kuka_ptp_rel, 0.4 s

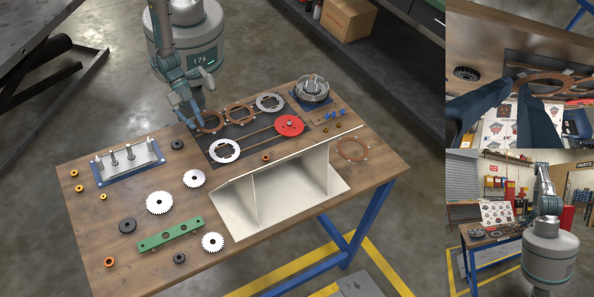R joints 37 45 133 -47 -41 17, 486 -197 36, 66 11 -74, 5 98 18, 14. Torso joints 274. Base. Camera 1384 -624 1084, -55 32 -77, 52 86 -1

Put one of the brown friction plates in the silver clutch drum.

PTP_REL {A1 -2.65, A2 -8.12, A3 2.83, A4 -4.21, A5 3.57, A6 5.93}
GRIP(0.0)
